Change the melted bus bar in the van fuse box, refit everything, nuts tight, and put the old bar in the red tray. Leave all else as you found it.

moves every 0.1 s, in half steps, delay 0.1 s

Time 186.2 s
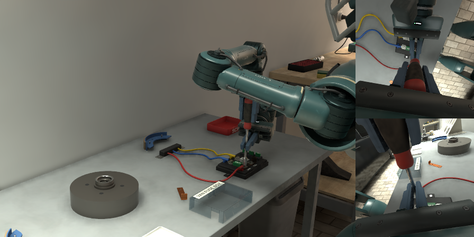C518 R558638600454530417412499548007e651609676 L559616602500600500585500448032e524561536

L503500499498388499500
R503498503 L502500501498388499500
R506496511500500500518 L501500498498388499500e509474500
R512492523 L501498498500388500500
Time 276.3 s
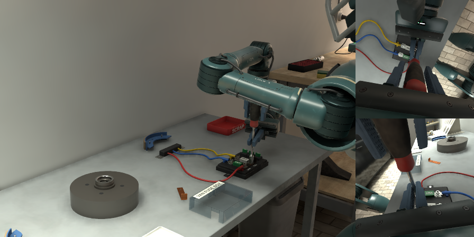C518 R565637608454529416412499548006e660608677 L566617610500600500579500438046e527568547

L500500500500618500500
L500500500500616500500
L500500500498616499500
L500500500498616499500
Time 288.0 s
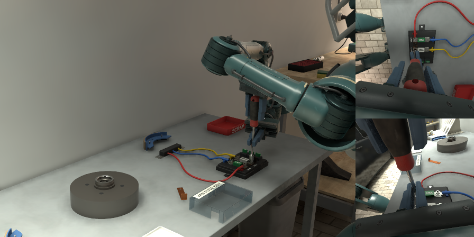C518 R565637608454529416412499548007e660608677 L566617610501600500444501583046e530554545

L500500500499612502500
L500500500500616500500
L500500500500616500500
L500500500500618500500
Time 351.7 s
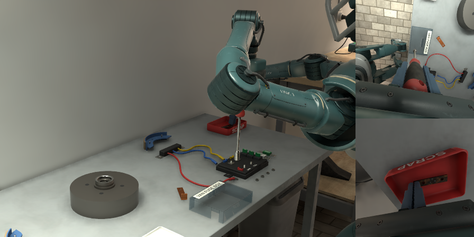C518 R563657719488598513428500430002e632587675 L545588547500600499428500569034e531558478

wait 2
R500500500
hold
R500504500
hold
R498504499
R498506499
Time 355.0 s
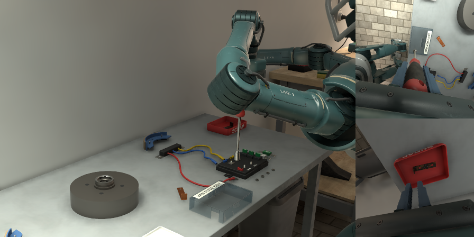C518 R563636719488598512427500431017e635577676 L545588547500600499428500569034e531558478

R477478422492548503500
R470490395489562504500
R466498384489568504500
R464498379488572503500e474478484
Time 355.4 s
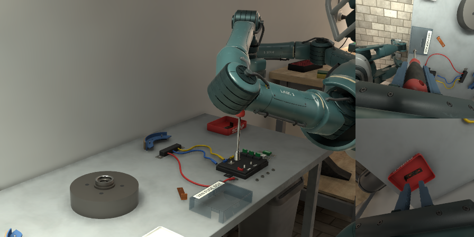C518 R558630703489599511409495459020e635572676 L545588547500600499428501569034e531558478

R466498380488574503500
R467498383490574502500
R467500381490572502500
R465498382490572502500
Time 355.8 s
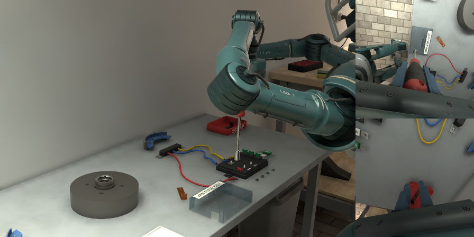C518 R550630676492599508401491513020e628568671 L545588547500600499428501569034e531558478

R465498382491574500500
R466498380491574500500
R466498380493574501500e444484449
R465496382494572499500
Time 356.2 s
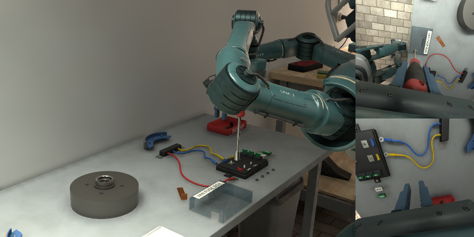C518 R542630649496600505423493563020e617566663 L545588547500600499428500569034e531558478

R466498380494574499500
R467498383494572499500
R465498386494570499500
R468498394496566498500
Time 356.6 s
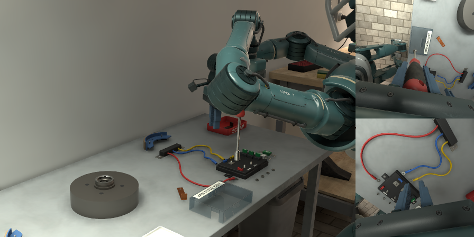C518 R534629623498600502468497595020e604564649 L545588547500600499428500569034e531558478

R477500418496552498500
R486498448498532499500
R493498475498516499500
hold
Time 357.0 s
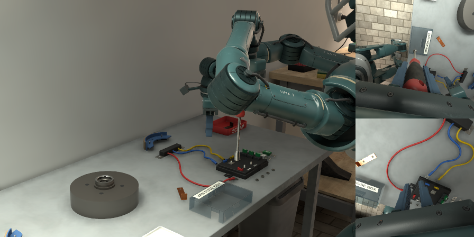C518 R529629605500600500506500600020e596564636 L545588547500600499428500569034e531558478

hold
hold
hold
R500502500
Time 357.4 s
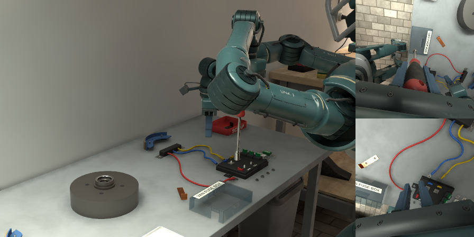C518 R529629604500600500508500600020e596564635 L545588547500600499428500569034e531558478

hold
hold
hold
B500501504
B501505517
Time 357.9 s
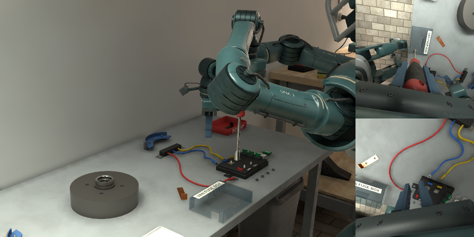C518 R529629604500600500508500600020e596564635 L545588547500600499428500569034e531558478

B502510535
B503515550
B503518559
R500500500 B503519563
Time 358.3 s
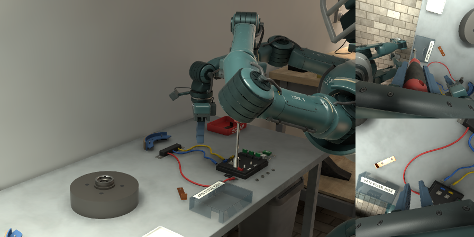C518 R520629587500600500496500600020e585564628 L542588532500600499420500560034e535558465

B503517561
B503515552
B503511538
B501506520
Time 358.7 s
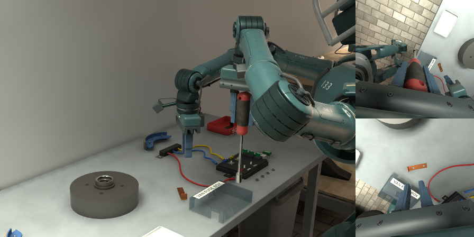C518 R510629560500600500479500598020e566564611 L542588510500600500411500546034e547558442

hold
hold
hold
hold
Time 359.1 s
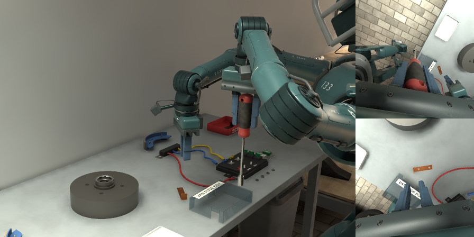C518 R509629557500600500477500597020e563564608 L542588508500600499410500544034e550558437

hold
hold
hold
R500514500
R501532498500502500500
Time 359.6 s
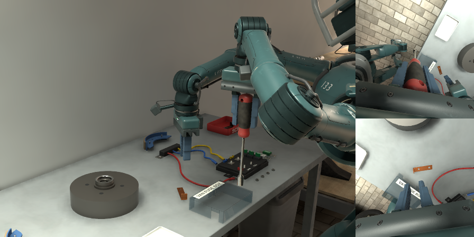C518 R509629557500600500477500597020e563564608 L542588508500600499410500544034e550558438

R502556496500506500500
R502574496500506500500
R502582496500506500500
R499580497499506502500
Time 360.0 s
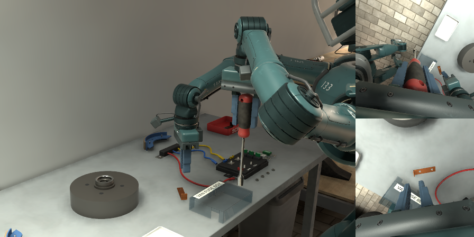C518 R509640557501600500480500598020e562570607 L542588507500600499410500544034e550558438

R501566498499506502500
R501550498
R501536498
R500528500
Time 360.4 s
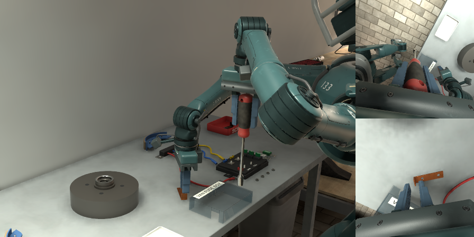C518 R509655556500600500484500599020e561578606 L542588508500600499410500544034e550558438

R500518500
R500512500
hold
hold
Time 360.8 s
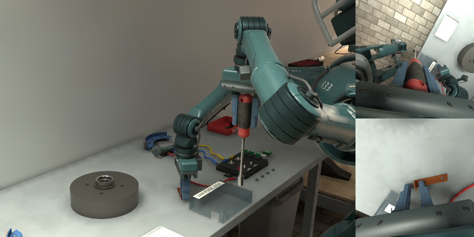C518 R509660556500600500484500599020e561581605 L542588507500600499410500544034e550558438

R500500500500500500480
hold
hold
hold
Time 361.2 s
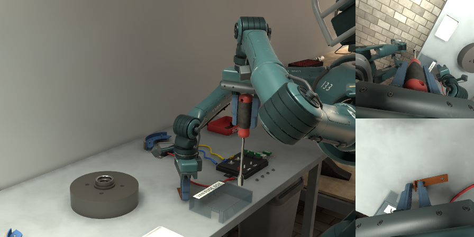C518 R509660556500600500484500599010e561581605 L542588507500600499410500544034e550558438

hold
hold
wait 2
R500488500
R500476500
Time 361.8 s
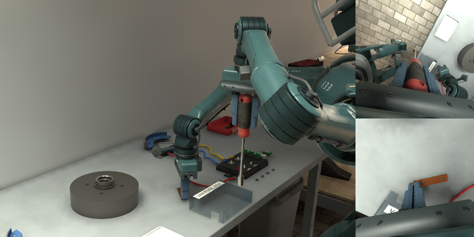C518 R509660556500600500484500599002e561581605 L542588507500600499410500544034e550558438

R499458502
R500442500
R500434500
R500434500
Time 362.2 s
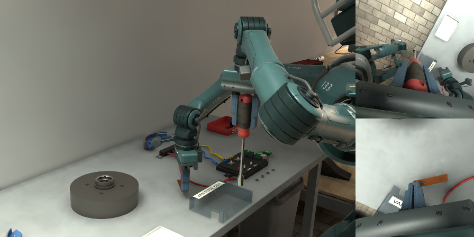C518 R509651556500600500484500599002e561576606 L542588508500600499410500544034e550558438

R500436500
R501436503500494500500
R509448509500476500500
R520462513500454500500
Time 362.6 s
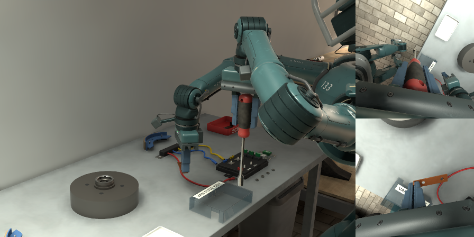C518 R509637556500600500482500598002e562569608 L542588507500600500410500544034e550558438

R532480521501430498500
R542492525501410498500
R544496528500400500500e514492552
R546496529500398500500e517490551
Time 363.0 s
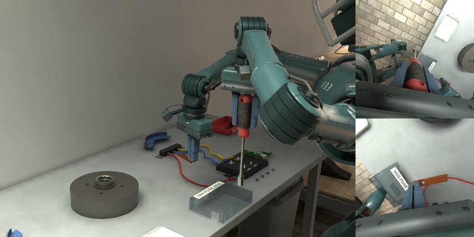C518 R516632560500600500437500577002e564565616 L542588507500600500410500544034e550558438

R546498529500400500500
R546498529501400498500
R544498528501400498500
R544498528500400500500
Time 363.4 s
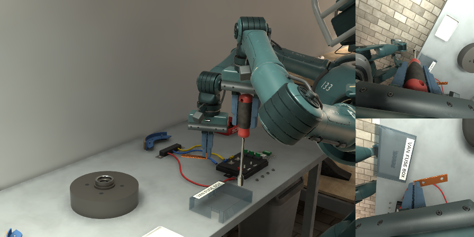C518 R526631567499600500401499511002e568564628 L542588507500600500410500544034e550558438

R546498529500398500500
R544496528501398498500
R543496527501402498500e521498536
R542496525500408500500
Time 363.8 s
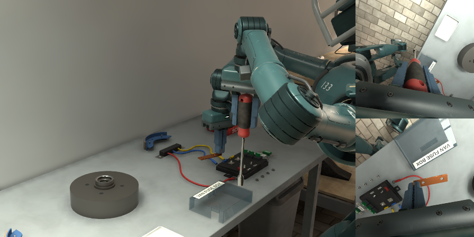C518 R536630573499600500421500439002e573566638 L542588508500600500410500544034e550558438

R531498518500430500500
R520500513501454498500
R510500507501478498500
hold
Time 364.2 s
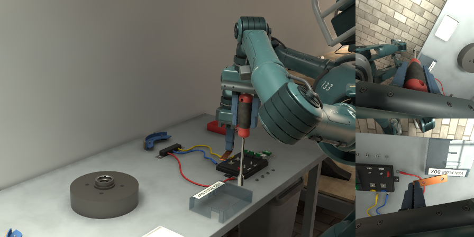C518 R543630578499600500464500407002e577566644 L542588508500600500410500544034e550558438

hold
hold
B500499496
B499496483
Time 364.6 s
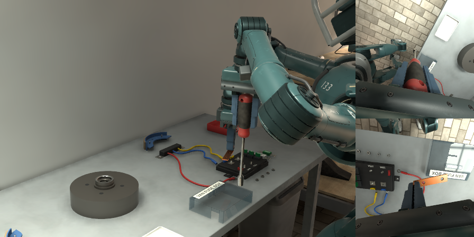C518 R544630578500600501467501406002e577566644 L542588508500600500410500544034e550558438

B498492467
B497488452
B497486441
B497484434
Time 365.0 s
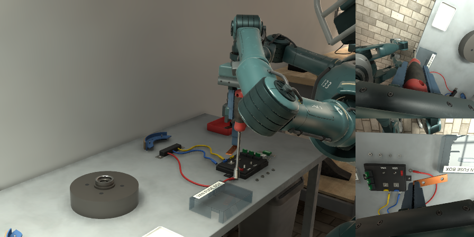C518 R550630591500600501456501410002e588566651 L541588521500600500416501554034e543558448

B496484434
B496486441
B497489452
B499492465
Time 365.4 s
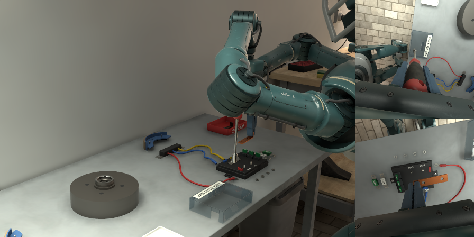C518 R566630611500600500440500420002e614566663 L543588545500600499428501569034e530558473

R498500499 B499496482
hold
hold
hold
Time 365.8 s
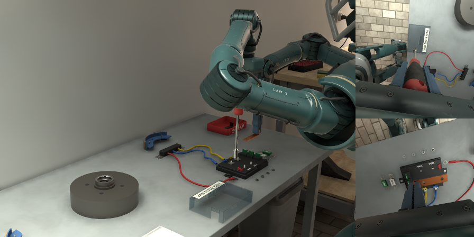C518 R570630615500600501436500423002e624566666 L544588550500600499431500572034e527558482

hold
hold
hold
R500512500
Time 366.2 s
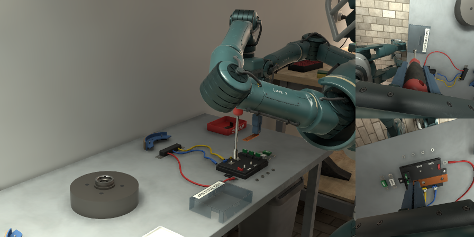C518 R570630615500600501436501423002e623566666 L544588550500600499431500572034e527558481

R500528500
R500548500
R500564500
R500568500499498502500
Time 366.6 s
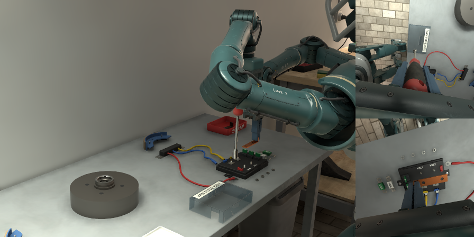C518 R569638615500600501436501423002e623569666 L544588550500600499431500572034e527558482

R500560500
R500540500
R500522500
R500510500
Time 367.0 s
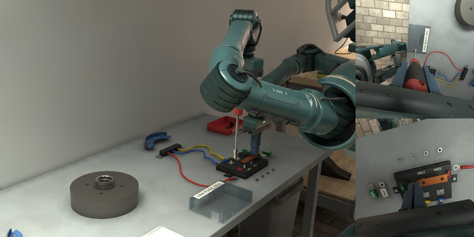C518 R569649615500600500437500423002e621576666 L544588550500600499431500572034e527558482

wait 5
R500498500
hold
hold
hold
